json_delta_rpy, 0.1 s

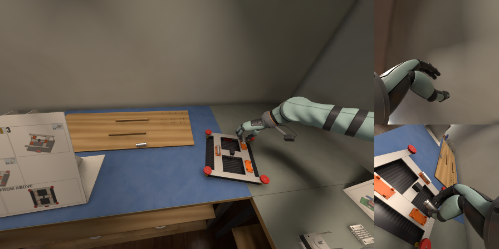R 497 -356 88, 13 -7 -99, 43 90 -1, 10, tips 13 27 104, 20 51 105, 5 50 105. L 566 388 452, 79 22 -57, -55 -16 -82, 43, tips 13 -11 104, 20 -67 106, 5 -67 105. Base. Head -12 30. Camera 189 -19 483, 73 -18 -66, -20 -98 4

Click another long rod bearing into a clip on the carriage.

{"right": {"position": {"x": -0.1, "y": -3.9, "z": -7.2}, "rotation": {"roll": -0.1, "pitch": -0.5, "yaw": 0.8}, "grip": 0.00}}
